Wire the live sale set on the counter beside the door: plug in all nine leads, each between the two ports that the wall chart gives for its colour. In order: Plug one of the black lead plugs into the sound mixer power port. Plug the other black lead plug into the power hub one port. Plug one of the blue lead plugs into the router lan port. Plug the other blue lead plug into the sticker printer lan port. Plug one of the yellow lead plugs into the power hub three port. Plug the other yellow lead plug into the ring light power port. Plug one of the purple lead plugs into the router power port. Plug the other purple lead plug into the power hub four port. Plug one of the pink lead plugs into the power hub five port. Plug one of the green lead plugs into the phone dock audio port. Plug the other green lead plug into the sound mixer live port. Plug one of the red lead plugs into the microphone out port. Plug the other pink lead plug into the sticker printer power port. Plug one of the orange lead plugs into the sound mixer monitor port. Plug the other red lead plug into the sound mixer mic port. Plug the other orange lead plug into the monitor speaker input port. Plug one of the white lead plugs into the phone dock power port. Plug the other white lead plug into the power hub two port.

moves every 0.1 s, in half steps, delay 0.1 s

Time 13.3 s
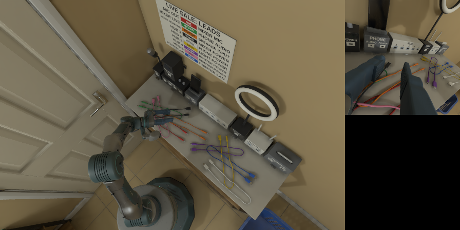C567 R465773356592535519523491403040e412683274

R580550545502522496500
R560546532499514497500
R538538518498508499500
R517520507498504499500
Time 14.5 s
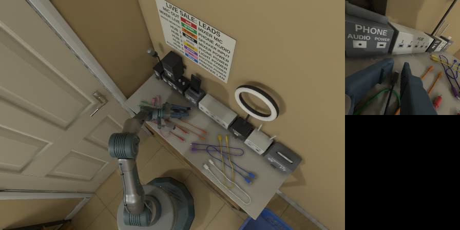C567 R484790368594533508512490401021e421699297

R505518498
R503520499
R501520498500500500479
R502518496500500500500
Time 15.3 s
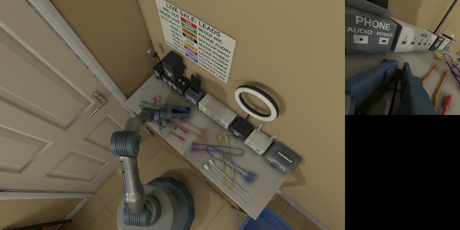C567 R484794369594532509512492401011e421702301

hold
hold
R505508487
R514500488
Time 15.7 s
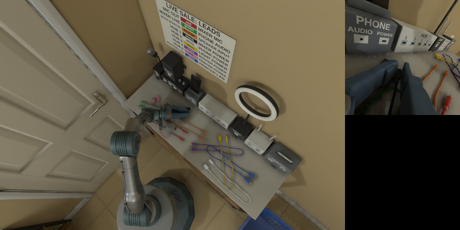C567 R484794369594532510513492401011e421702301

R532496491
R546494498
R558488502
R557478504503498499500
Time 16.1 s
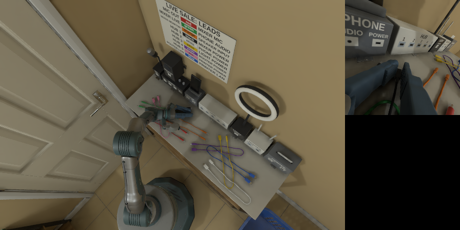C567 R491794369594533508512490401011e424702300

R528464511508492497500
R488452521514484493500
R448454537514470493500
R426466553508458495500
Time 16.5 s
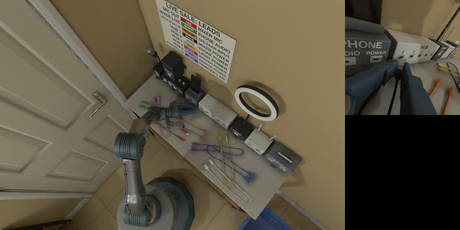C567 R494786372594529518520496402011e427699297

R415480563503450497500
R412492569499446497500
R417500569497446498500
R429504566496450499500
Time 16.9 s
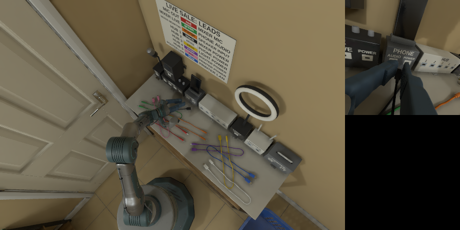C567 R477783386583527550552496415011e421694292

R452506559497460500500
R476506547498472501500
R495504528500484500500
hold
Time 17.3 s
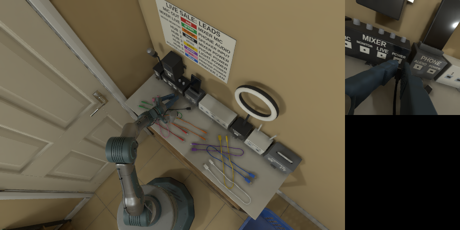C567 R468785397568528568572494431011e421694292

hold
hold
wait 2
R502496496
hold
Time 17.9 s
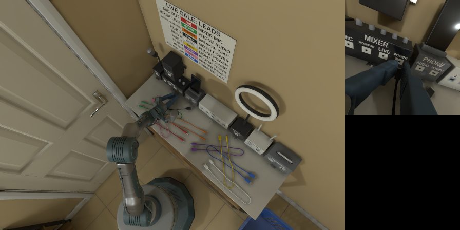C567 R468785398567527569573494432011e421694292

hold
hold
R507498512
R511498524
R513498523
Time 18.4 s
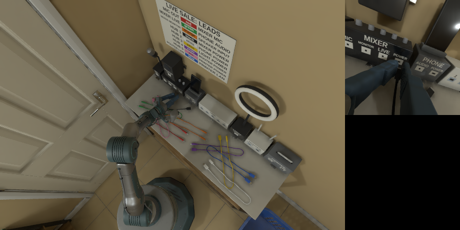C567 R468784399567527569573494432011e422695292

R510496513
R508496507
R507496505
R507496505
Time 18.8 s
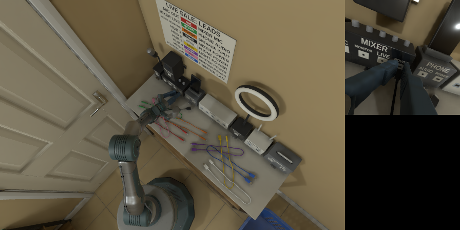C567 R470785403567527569573494432011e423696294

R507496505
R509496504506502494500
R507494505511502491500
R506494503509500492500
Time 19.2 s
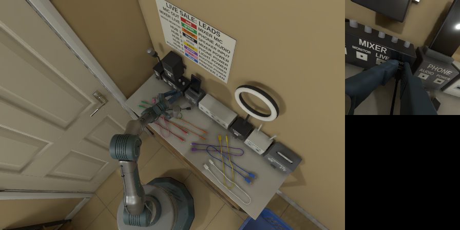C567 R472785404568526569572494431011e423698296

hold
hold
R506492504511502490500
R506490504519500484500
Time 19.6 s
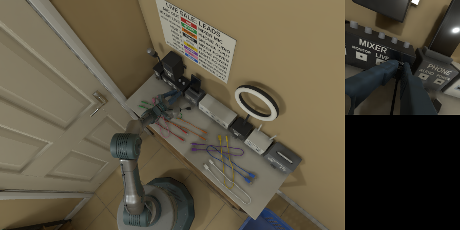C567 R472785404568522570572494431011e423699297

R506490504516500486500
R508490506
R513490511499502502500
R516490515495500505500
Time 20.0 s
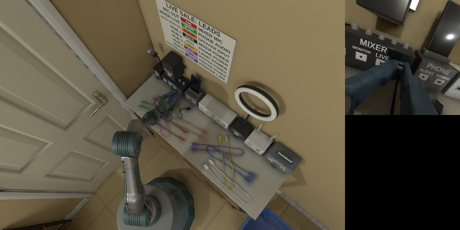C567 R472785404569512571572494431011e423702300

R514492513497500505500
hold
hold
R505492502
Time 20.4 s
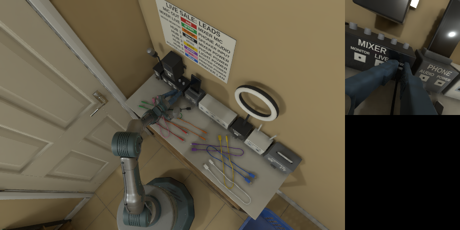C567 R472785405569516570572494431011e424701300

R501492497
R500492496
hold
R501492497
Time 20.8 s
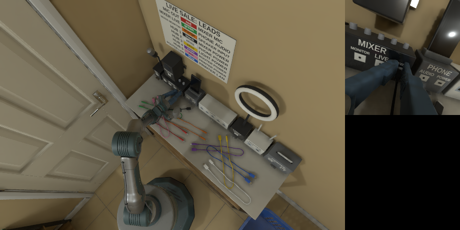C567 R472785405569516571572494431011e424701299

hold
R501492497500500500510
R503492497500500500507
R503490497
R498486494
R494478489
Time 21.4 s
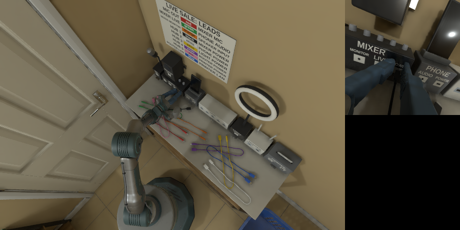C567 R472783404569516571572494431018e424700299

R488464485
R489458481500502500500
R499460475504512500500
R513468467507524502500
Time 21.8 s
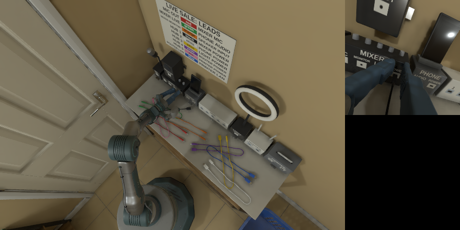C567 R470776401570515570571494430018e422696294

R524484456503536503500
R530498445498542504521
R533514437495544506500
R534522435491546508500
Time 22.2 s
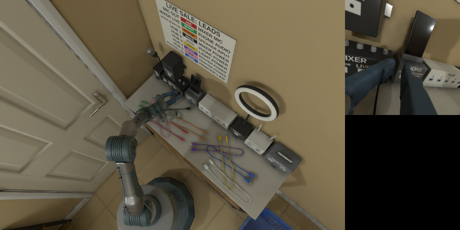C567 R475774392585517550551496414018e420695293

R532528434489548512500
R528534437489548514500
R522538447488546516500
R515538458488540516500
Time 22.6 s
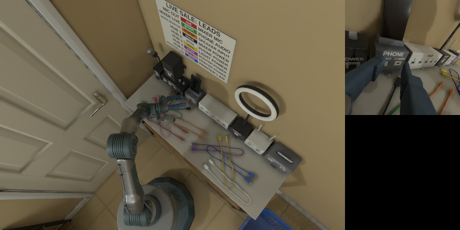C567 R482781380594527519521493403039e419699297

R508524475492526512500
hold
hold
hold
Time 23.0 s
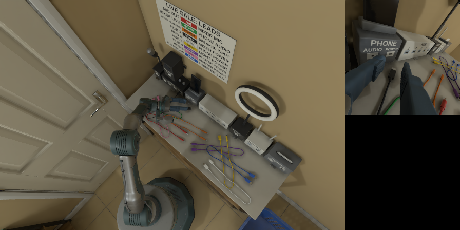C567 R483785376594534503507489401039e420703301

R516508504503498499485
R527518509
R526526506
R514524501
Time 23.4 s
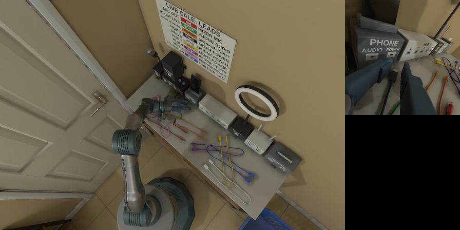C567 R486788377594533504508490401024e422704303

R507520498
R505518498
R501516498
R501514498500500500475
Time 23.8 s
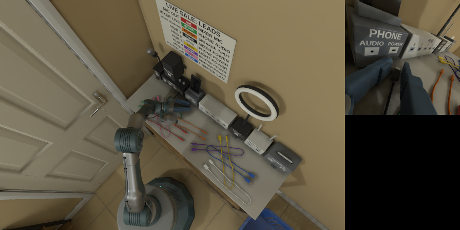C567 R488793378594533504508490401024e423707305

hold
R500510496
R500510496
hold
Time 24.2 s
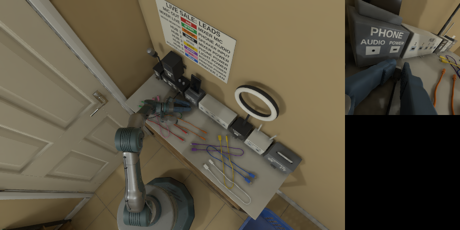C567 R488794378594532505508491401015e423708306

hold
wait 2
R500496494
R501482492498498499500
R505468491501486496500
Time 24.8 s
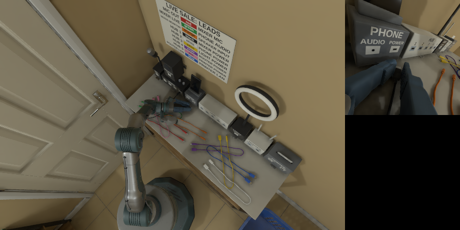C567 R488793378594533504508490401015e423708306

R511462489504474491500
R514468484504466491500
R515476481502464492500
R516480477500466496500
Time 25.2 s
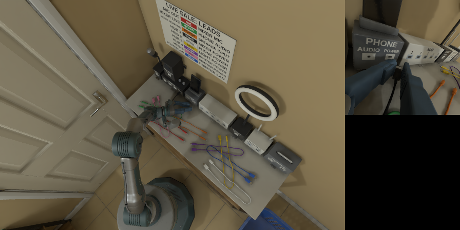C567 R490787376593527523526491404015e424700299

R518484476500468497500
R518488476497468500500
R520492475499470501500
R520492475498472504500
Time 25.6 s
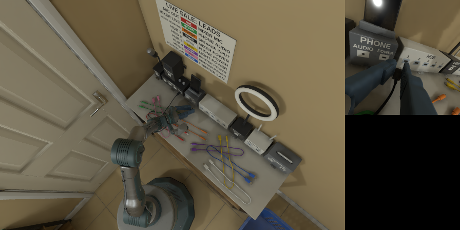C567 R493784371586526544548489413015e428692288

R520494477499474506500
R522496482497474507500
R523498487497476507500
R524500496499478506500
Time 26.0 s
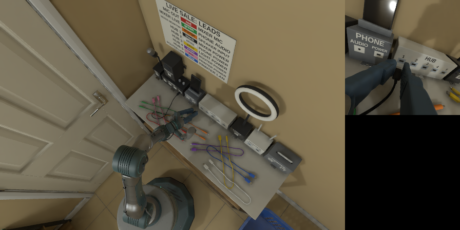C567 R498784368575530559564490424015e433687279

R522502505499482503500
R515502505499490503500
hold
R499496498500500500500
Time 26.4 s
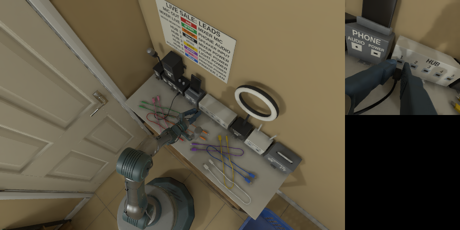C567 R502785368567532567572492431015e438686276

hold
hold
hold
R509496509499498498500
R519498517496498497500
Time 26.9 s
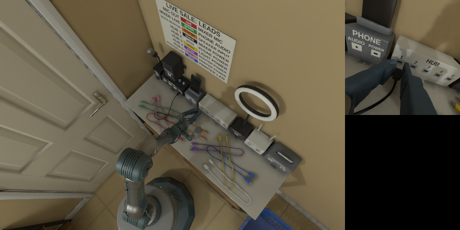C567 R502785368567532566572491431015e438686275

R518498517
R510498511
R505496506
R507498505
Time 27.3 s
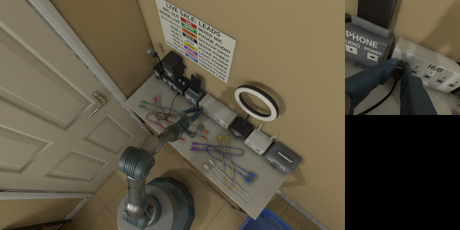C567 R505785372567533566572489432015e439687277

R507496505506500495500
R507496505511500490500
R507494506509500491500
hold
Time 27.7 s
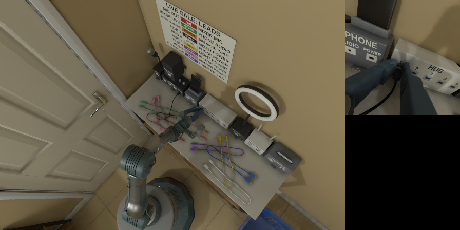C567 R505785372568528568572489432015e440688279

hold
R506490504517500484500
R505488502528500473500
R506490504524500477500
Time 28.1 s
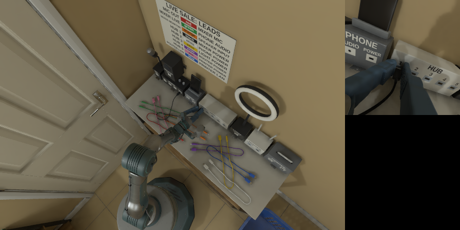C567 R505785372569519570572489431015e441690281

R509490509
R514490512500502502500
R517492517496502506500
hold
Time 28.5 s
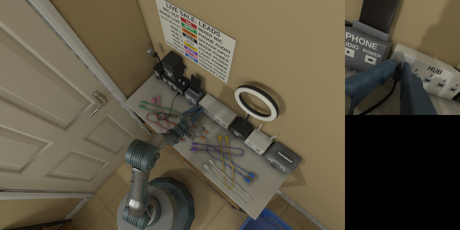C567 R506784373570513570571489431015e443694286

R511494511502500500500
R512494510
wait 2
R507494503
R500494498
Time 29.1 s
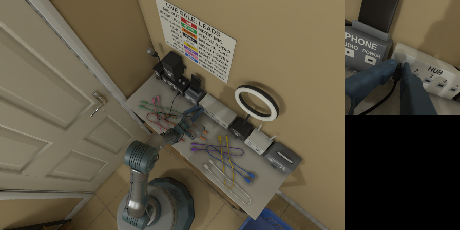C567 R506784373570516570572489431015e443693285

R499494496
hold
hold
R502494498500500500510
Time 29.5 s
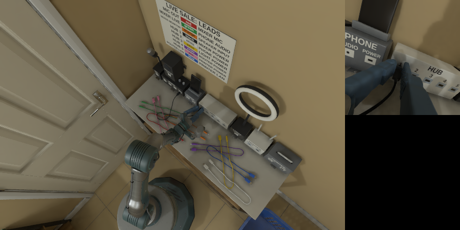C567 R506784373570515570571490431015e443692285

R501492496500500500505
R499484492
R494472489
R488464486
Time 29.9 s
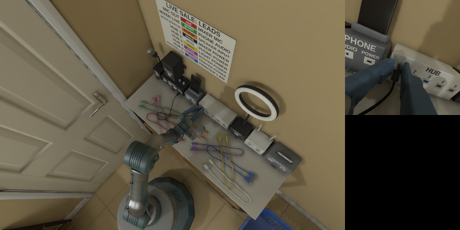C567 R506782372570515570572490431020e442692283

R487458482502502500500
R507456465504512497500
R530460445504522497500
R554472417502532498500
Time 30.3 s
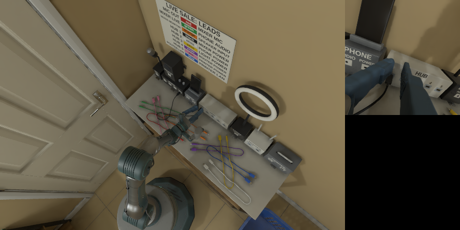C567 R506774367574513566568490427020e439687277

R570480394500540500520
R575492380498544502500
R576498377497546503500
R577504378495546504500
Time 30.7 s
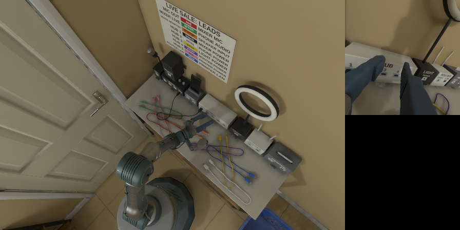C567 R520771345589514544545490411040e439684271

R576506377496546505500
R575508376496546505500
R572512377497548505500
R573514378499548507500
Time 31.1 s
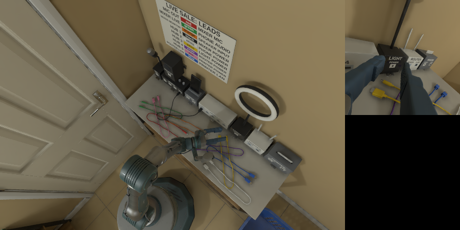C567 R537773320597518514516489402040e443683267

R572516378499548507500
R570518376500550507500
R567522379503552508500
R564526385505552510500
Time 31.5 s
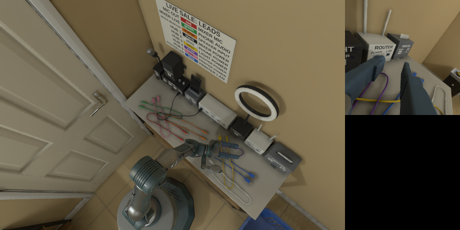C567 R552777295595523480483489402040e451685266

R559528392506552512500
R543528415505544510500
R528528443504532508500
R512516472503518504500
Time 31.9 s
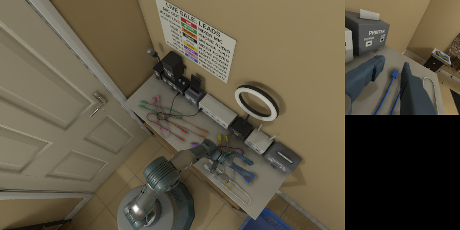C567 R564783276582532452453490413040e462690266

hold
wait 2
R498498499
hold
R496498499
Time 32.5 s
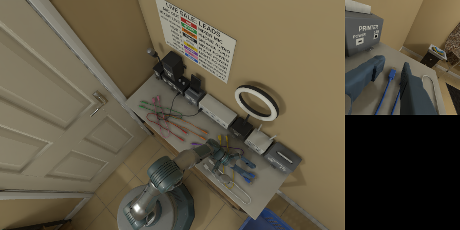C567 R565785273579533448448490415040e465692267

R494498499
hold
hold
hold
R514508499500502500482
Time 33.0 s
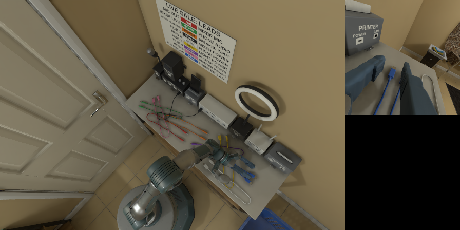C567 R564785273579533448448490415040e465692267

R526520498
R526528496500502502500
R511524495
R503520495
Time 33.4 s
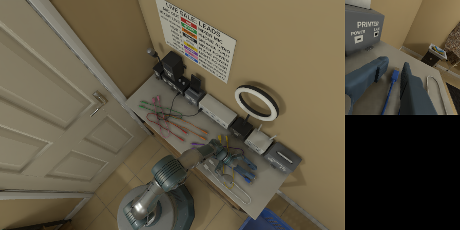C567 R569789273578533447447489416022e470696269

R500518498
R500516498
R498512499500500498478
R498510499500500500500
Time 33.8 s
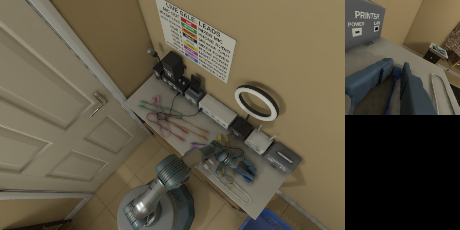C567 R569793273578533447447489416022e472698270

hold
hold
hold
hold
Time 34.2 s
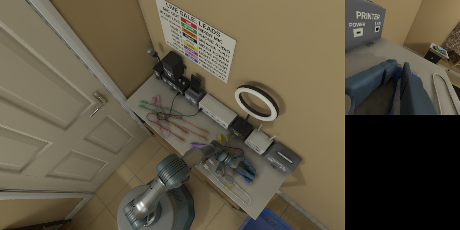C567 R570794273578533447447491416014e472699271

hold
hold
hold
hold
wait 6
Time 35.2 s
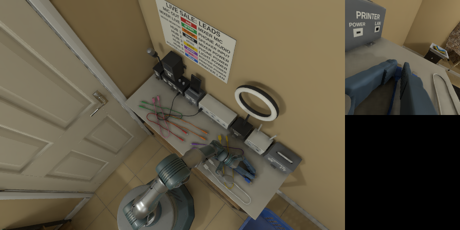C567 R570794273578533447447491416013e472699270

R495494495
R495482495499500504500
R496474501504494514500
R498474507511488526500
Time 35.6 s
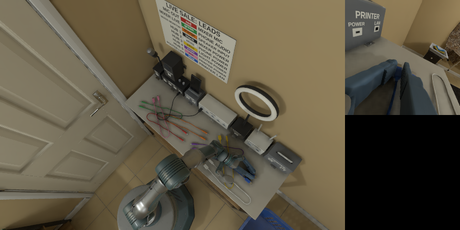C567 R569793273578534447448489416013e472698270

R497482513514480534500
R495488515516476533500
R496492517515472532500
R496492519516468530500
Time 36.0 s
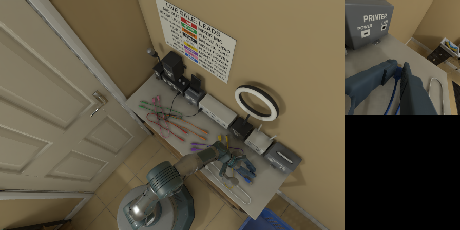C567 R569789275575553460461486409013e465689261

R497492521516464526500
R496492521515464520500
R496494522515462515500
R495494524514460511500
